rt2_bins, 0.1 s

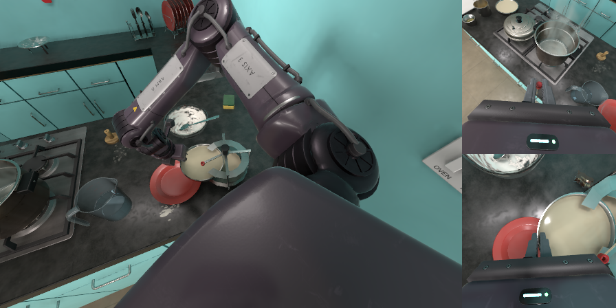R 483 -246 965, 8 -35 -93, -86 -49 11, 4. L 519 304 1215, 68 6 -73, 10 -100 0, 11. Base. Head -53 55. Camera 100 -56 1536, 34 -47 -82, -80 -60 0

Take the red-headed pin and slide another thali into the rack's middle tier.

0 121 121 128 128 128 128 255 128 128 128 128 128 128 255 128 128 128 128 128
